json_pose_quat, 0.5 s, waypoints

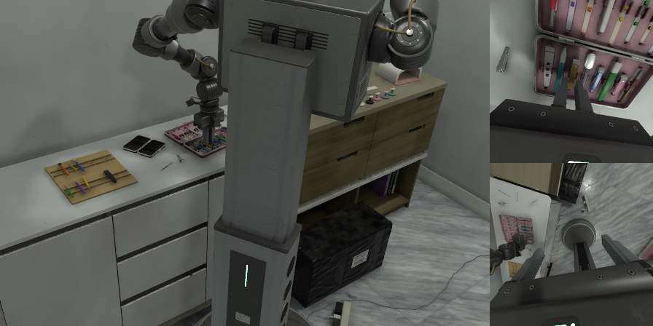R 456 14 1273, 0 0 -100, 0 -100 0, 110. L 367 399 803, 0 0 -100, 93 -36 0, 14. Base. Camera -1187 -377 1828, 78 31 -54, 41 -91 6
{"right": {"position": [0.456, 0.014, 1.273], "rotation": [0.000, 1.000, 0.000, 0.000], "gripper": 0.110}, "left": {"position": [0.367, 0.399, 0.803], "rotation": [0.000, 0.823, 0.568, -0.001], "gripper": 0.014}, "base": [0.000, 0.000, 0.000]}

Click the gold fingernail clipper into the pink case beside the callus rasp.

{"left": {"position": [0.369, 0.406, 0.803], "rotation": [0.001, 0.828, 0.561, -0.003], "gripper": 0.000}}
